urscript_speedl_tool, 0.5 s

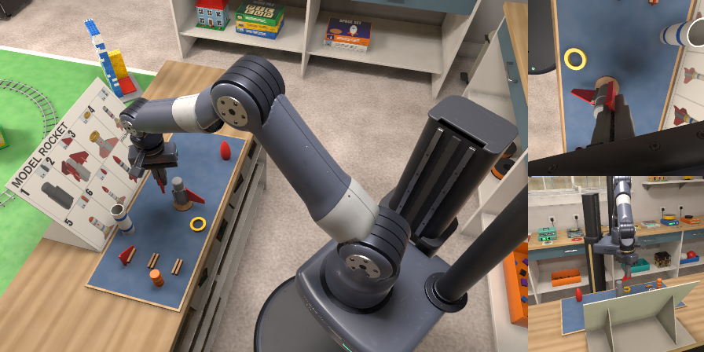R -272 801 611, 0 100 -1, -99 0 -13, 2. Base. Camera 970, 0 79 61, 100 0 0

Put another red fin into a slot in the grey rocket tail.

speedl(in_tool([-0.134, -0.046, 0.054, 0.00, -0.01, -0.25]), a=5)
rq_move(254)
set_base([0.000, 0.000, 0.000])
